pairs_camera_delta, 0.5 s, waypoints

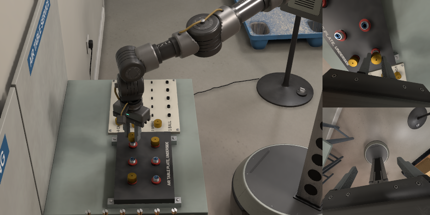R 422 -583 2080, -1 78 63, 60 -50 62, 110. L -93 89 1722, -1 77 63, -86 -33 40, 28. Camera 2088, 1 -78 -63

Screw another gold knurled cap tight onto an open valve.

R: position x=+0 y=+0 z=+1 | L: position x=+0 y=+2 z=+0 rotation rx=-0.5 ry=-1.6 rz=-1.3 grip=-10
